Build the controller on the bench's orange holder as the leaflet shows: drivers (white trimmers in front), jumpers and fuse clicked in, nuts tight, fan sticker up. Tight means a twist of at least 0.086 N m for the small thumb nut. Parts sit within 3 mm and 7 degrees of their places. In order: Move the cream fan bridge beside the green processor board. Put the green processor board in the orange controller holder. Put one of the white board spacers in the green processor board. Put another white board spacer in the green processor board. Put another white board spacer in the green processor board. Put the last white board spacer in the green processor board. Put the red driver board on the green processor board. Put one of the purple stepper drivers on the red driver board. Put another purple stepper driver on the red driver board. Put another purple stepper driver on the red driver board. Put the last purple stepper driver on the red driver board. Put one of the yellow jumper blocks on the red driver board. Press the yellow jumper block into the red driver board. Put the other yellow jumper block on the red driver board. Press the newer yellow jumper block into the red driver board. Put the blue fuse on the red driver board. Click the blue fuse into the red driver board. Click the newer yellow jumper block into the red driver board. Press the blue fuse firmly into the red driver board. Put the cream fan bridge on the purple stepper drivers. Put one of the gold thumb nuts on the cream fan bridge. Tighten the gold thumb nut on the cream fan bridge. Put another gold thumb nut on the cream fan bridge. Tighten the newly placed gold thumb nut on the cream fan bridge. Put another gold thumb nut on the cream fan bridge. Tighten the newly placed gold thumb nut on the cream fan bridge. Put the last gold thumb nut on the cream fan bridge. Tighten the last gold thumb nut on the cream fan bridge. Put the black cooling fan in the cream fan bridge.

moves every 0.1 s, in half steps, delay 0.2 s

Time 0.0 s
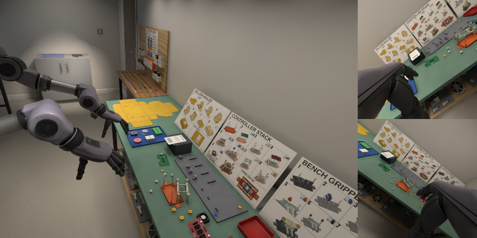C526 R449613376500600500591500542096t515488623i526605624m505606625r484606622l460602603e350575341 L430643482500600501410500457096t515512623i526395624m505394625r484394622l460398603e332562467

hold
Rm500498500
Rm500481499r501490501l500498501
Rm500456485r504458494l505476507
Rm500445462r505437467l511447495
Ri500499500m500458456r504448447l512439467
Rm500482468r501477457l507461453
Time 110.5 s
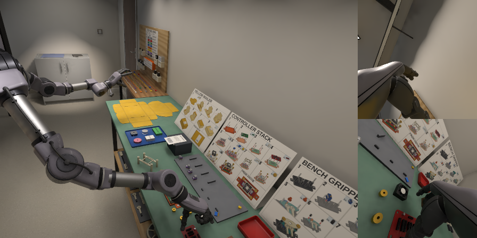C526 R531673379515594468598490517071t515489623i526604625m505544579r489540566l473538559e423608374 L416611623562523575466594500096t515512623i526395624m505394625r484394622l460398603e319605535

R498500498502498500500t500506501i499490501
R496498497504498501500t500509501i499488500
R495498491509496505500t500511501i499490499
R492500487513492506500t500511501i499490494
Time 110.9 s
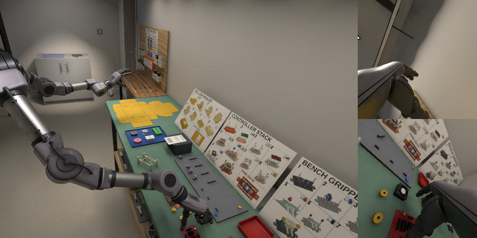C526 R531673379515594469598490518067t515489623i525599626m505543574r489540566l473538559e423608374 L416611623562523575466594500096t515512623i526395624m505394625r484394622l460398603e319605535

R488500483519490508500i499490489
R483502480524488511500t500504496i499490486
R483504478524486513500t500506492i499491490
R485510480524486513500t500508488i500496495
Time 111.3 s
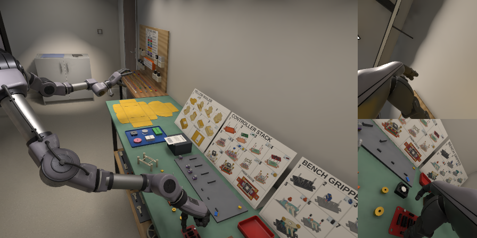C526 R529673377512597478597492521046t515503625i524584620m505543574r489540566l473538559e423604367 L416611624562523575466594500096t515512623i526395624m505394625r484394622l460398603e319605535

R486516482520488512500t500510486i500497498
R488516487515492510500t500508492
R493512493511494507500t500501503i500496499m500500499r500500499
R498506496507496505500t500498501i500500501m500501500r500499500
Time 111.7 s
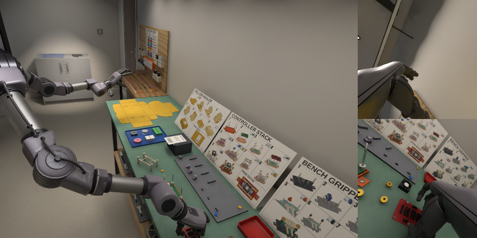C526 R525675373505600495595497530032t515512613i524576610m505543574r489540566l473538559e425598361 L416611623562523575466594500096t515512623i526395624m505394625r484394622l460398603e319605535

R498504498t500502497r500499500
Rt500502497i500499500r500500499
Rt501505498i500495498m500500497r500501498l500500498
Rt500500499i500501500m500499500r500501500l500500501
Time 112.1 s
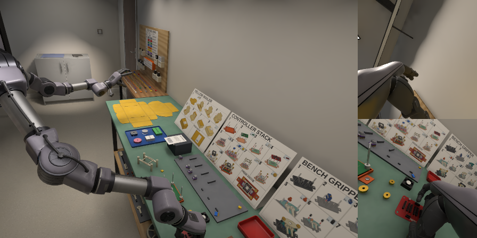C526 R524677372501600501594498533029t515515612i523574610m505544574r489540566l473538559e427597363 L416611623562523575466594500096t515512623i526395624m505394625r484394622l460398603e319605535

R500502502t500499499i500501500r500500501l500500501
R501512508t500500499i500503501m500500502
R500522514
R500522514502502500500
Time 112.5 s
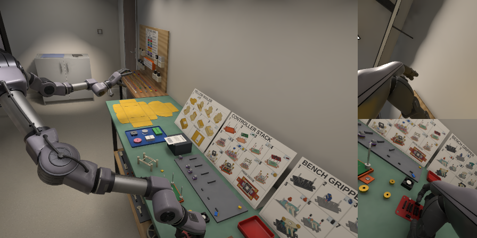C526 R524677372501600501594499533026t516517609i523573609m505543574r489540565l473538559e427597363 L416611623562523575466594500096t515512623i526395624m505394625r484394622l460398603e319605535

R499518508t500503500i500498500
R500512502t500507500i500495500
R500508500
Ri500495500
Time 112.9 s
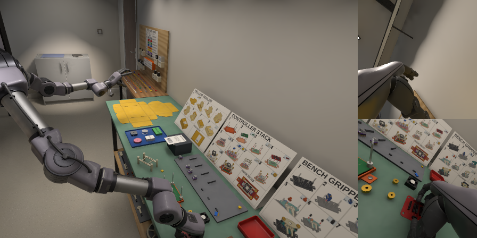C526 R524682375501600502595498532025t516518609i523574610m505544574r489540566l473538560e427600367 L416611623562523575466594500096t515512623i526395624m505394625r484394622l460398603e319605535

Rt500499500i500499500
Rt500499499i500497499m500500499l500500499
Rt500501498i500496498m500500497r500500497l500500497
Rt500503499i499495499
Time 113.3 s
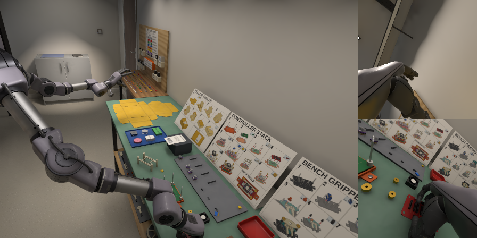C526 R524683375501600501595498532018t516523609i523569610m505544574r489540566l473538560e428600368 L416611623562523575466594500096t515512623i526395624m505394625r484394622l460398603e319605535

Ri500497500m500500497r500500497
R500500500m500500497r500500497l500500498
R500498500t501504499i500497499m500500497l500500498
R500496500m500500497r500500497l500500498
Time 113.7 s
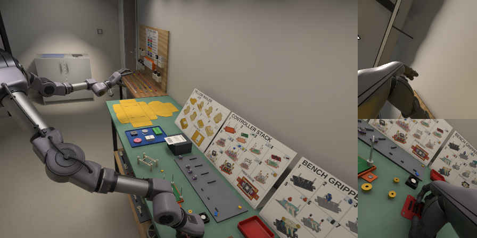C526 R524683375501600501595498532018t515523608i523568609m505544571r489540563l473538557e427600368 L416611623562523575466594500096t515512623i526395624m505394625r484394622l460398603e319605535

R500494500i500496498m500500497r500501498l500501498
R500494500m500500497
R500492500i500496499r500501499
Rt500503499
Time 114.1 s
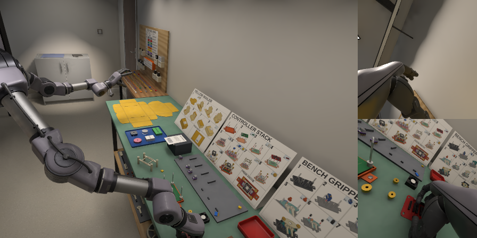C526 R524682375501600501595498532017t516523608i523568610m505544568r489540560l473538555e427600367 L416611623562523575466594500096t515512623i526395624m505394625r484394622l460398603e319605535

hold
hold
R500496500
R500492500
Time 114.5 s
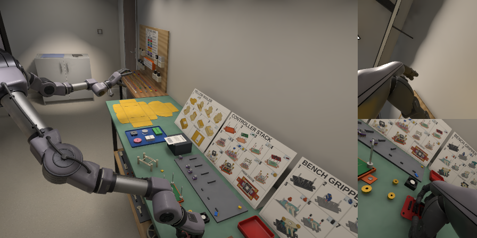C526 R524681375501600501595498532017t515524608i523568610m505544566r488541559l473539554e427599366 L416611623562523575466594500096t515512623i526395624m505394625r484394622l460398603e319605535

R502488498
R500482502
R495464511
R491446521
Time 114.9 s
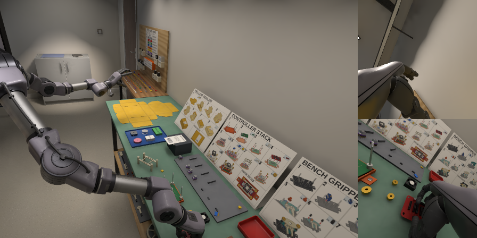C526 R524679375501600501595498532017t515524608i523568610m505544566r488541559l473539554e427599365 L416611623562523575466594500096t515512623i526395624m505394625r484394622l460398603e319605535

R483432542
R476432563t501504499i500495498r500501499l500501499
R466438585t501505499i500494497m500501499l500501498
R461450593t501506499i500493497m500501498r500501498
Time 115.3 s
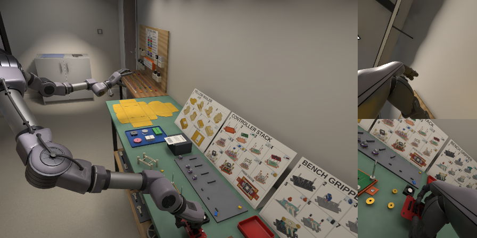C526 R522669379502600501595498532017t515524608i523568610m505544566r488541559l473539554e424592355 L416611623562523575466594500096t515512623i526395624m505394625r484394622l460398603e319605535

R460468598t501507498
R462484597t501508498i500492497m500500498l500500499
R463496595
R463498593
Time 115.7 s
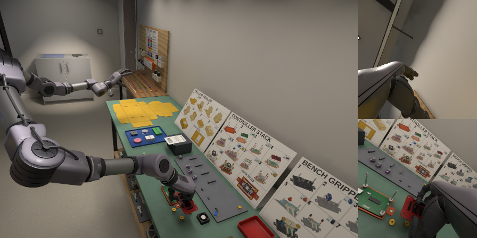C526 R514658399502600501595498532018t515523609i523567610m505545564r488542557l472540552e424585349 L416611623562523575466594500096t515512623i526395624m505394625r484394622l460398603e319605535

R466500585500500500500t501507498i500493497r500501499l500501499
R471500572
R480502553
R488506534t501504498i500496498
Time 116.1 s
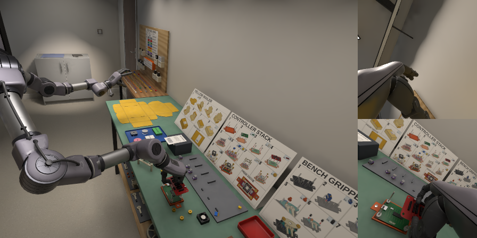C526 R507657419502600501595498532018t515523609i523567610m505545563r488543556l472540551e419601358 L416611623562523575466594500096t515512623i526395624m505394625r484394622l460398603e319605535

R494512517t501504499m500500501r500499501l500499501
R497514504m500500502r500499502l500499502
R500508498r500499502
Rm500500502r500499502
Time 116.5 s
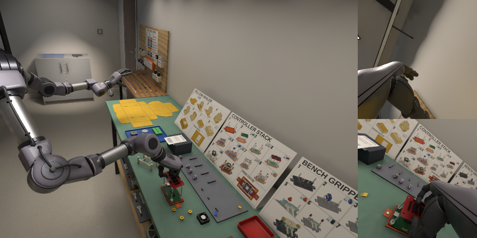C526 R503659427502600501595498532018t515523609i523567610m505545563r488543556l472540551e416609365 L416611623562523575466594500096t515512623i526395624m505394625r484394622l460398603e319605535

hold
hold
R500504502498502502500
R500504502499506504500
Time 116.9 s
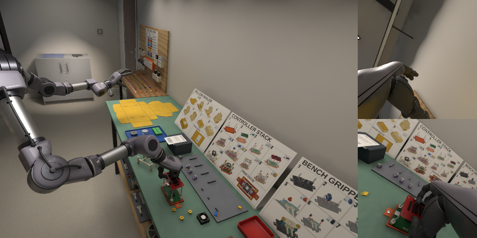C526 R503660427502600501595498532018t515523609i523567609m505545565r488542558l472540552e416609366 L416611623562523575466594500096t515512623i526395624m505394625r484394622l460398603e319605535

R502506502499504504500
R504506500
R502504498
R500504498
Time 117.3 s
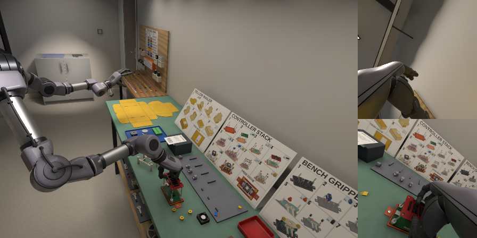C526 R504661427499600500595501530018t516523609i523567609m505545566r488542558l472540552e416610368 L416611623562523575466594500096t515512623i526395624m505394625r484394622l460398603e319605535

R500506500i500497499l500499501
R500506500i500496499
R500502500i500497499
hold
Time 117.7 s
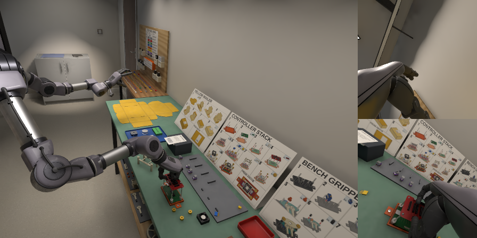C526 R504662427499600500595501530018t516523609i523567609m505545566r488542558l473539553e416611368 L416611623562523575466594500096t515512623i526395624m505394625r484394622l460398603e319605535

hold
R500496500
R500490500
R500488500
R500492500
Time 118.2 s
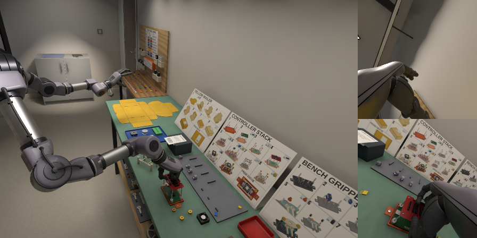C526 R504661427499600500595501530018t516523609i523567610m505545566r488542558l473539553e416611368 L416611623562523575466594500096t515512623i526395624m505394625r484394622l460398603e319605535

R500496500
hold
hold
R500500500504500501500
R498500500508500503500
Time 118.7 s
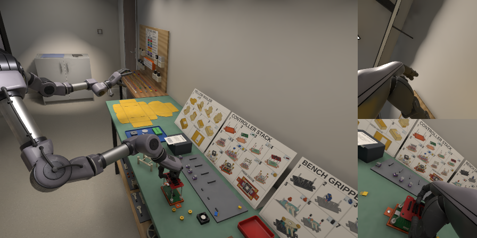C526 R504660427499600500595501530018t516523609i523567610m505545566r488542558l473539553e416610367 L416611623562523575466594500096t515512623i526395624m505394625r484394622l460398603e319605535

R500502498506500503500
R502506498504500501500
R502506500
R500506500
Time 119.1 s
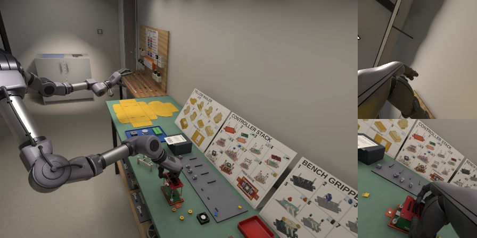C526 R503660427497600504595501530018t516523609i523567610m505545566r488542558l473539553e417609366 L416611623562523575466594500096t515512623i526395624m505394625r484394622l460398603e319605535

R500504500
R500504500
hold
hold
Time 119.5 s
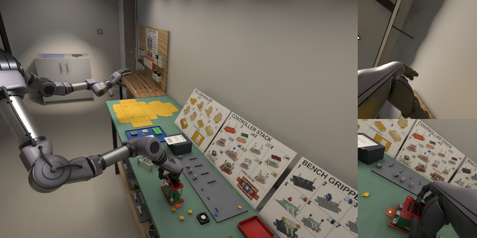C526 R504661427497600505595501530018t516523609i523567610m505545566r488542558l473539553e417609366 L416611623562523575466594500096t515512623i526395624m505394625r484394622l460398603e319605535

hold
R498506500
R498510500
R500512500
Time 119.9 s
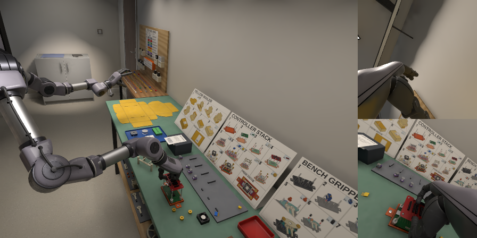C526 R504662427497600505595501530018t516523609i523567610m505545566r488542558l473539553e416609366 L416611623562523575466594500096t515512623i526395624m505394625r484394622l460398603e319605535

R500508500
R500504500
R500502500
hold
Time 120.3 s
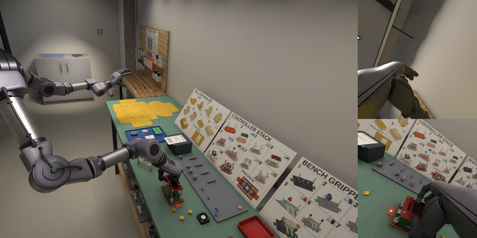C526 R503664427497600505595501530018t516523609i523567610m505545566r488542558l473539553e416610367 L416611623562523575466594500096t515512623i526395624m505394625r484394622l460398603e319605535

hold
R500506500
R500512500
R500522500
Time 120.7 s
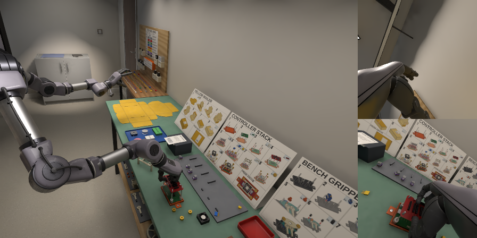C526 R503664427497600505595501530018t516523609i523567610m505545566r488542558l473539553e415611367 L416611623562523575466594500096t515512623i526395624m505394625r484394622l460398603e319605535

R500530500
R500534500
R500534500
R500526500
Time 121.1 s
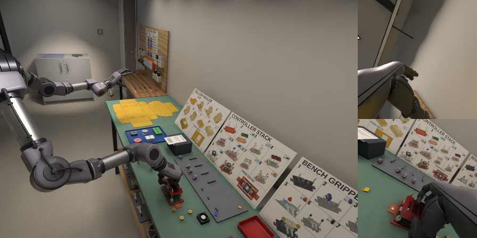C526 R503670427497600505595501530018t516523609i523567610m505545566r488542558l473539553e414613370 L416611623562523575466594500096t515512623i526395624m505394625r484394622l460398603e319605535

R500516500
R500510500
R500506500t500503499i500497499
Rt500501500i500499500
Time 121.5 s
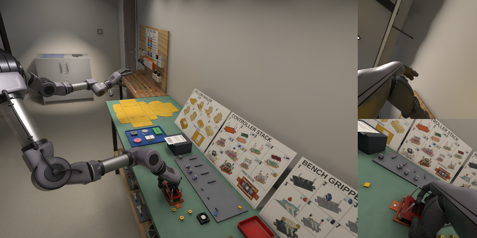C526 R503675427497600505595501530018t516523609i523567610m505545566r488542558l473539553e413615373 L416611623562523575466594500096t515512623i526395624m505394625r484394622l460398603e319605535

Rt500499500i500501500
hold
Rt500498500i500502500
Rt500496500i500505500m500499503r500499503l500499502
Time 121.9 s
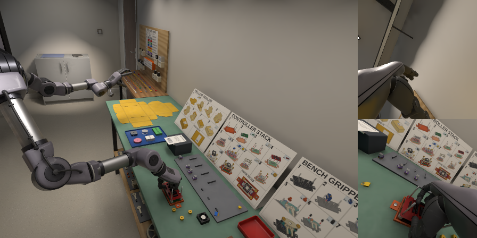C526 R503675427497600505595501530018t516523609i523568610m505545566r488542558l473539553e412616373 L416611623562523575466594500096t515512623i526395624m505394625r484394622l460398603e319605535

Ri501505500m500499505r500499505l500499504
Rm500500506r500499505l500499505
Rm500500505r500499504
Rm500500504l500500502
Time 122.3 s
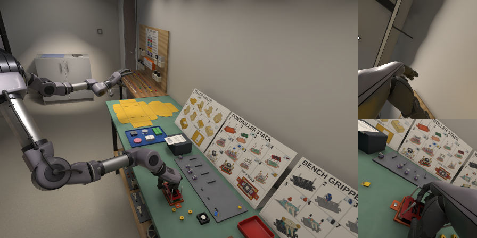C526 R503675427497600505595501530024t515519609i523573610m505543569r489541562l473538556e412616373 L416611623562523575466594500096t515512623i526395624m505394625r484394622l460398603e319605535

Rr500500502l500500501
Rl500500501
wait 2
R500494500
R500486500
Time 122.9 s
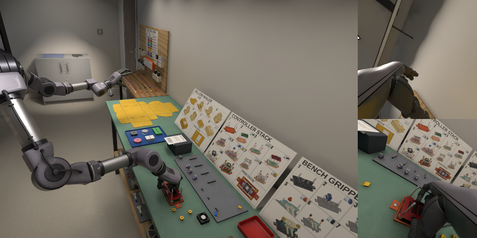C526 R503675427497600505595501530025t515519609i523573610m505544574r489540566l473538559e412616373 L416611623562523575466594500096t515512623i526395624m505394625r484394622l460398603e319605535

R500474500
R500468502
R500472500
R500482500
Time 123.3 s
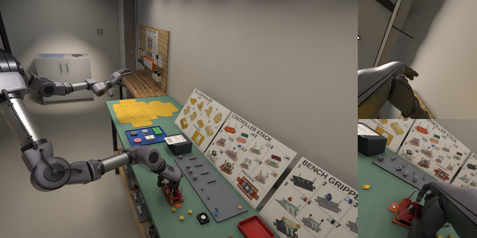C526 R503671427498600505595501530025t515519609i523573610m505544574r489540566l473538559e413614372 L416611623562523575466594500096t515512623i526395624m505394625r484394622l460398603e319605535

R500492500
hold
hold
Ri500501502
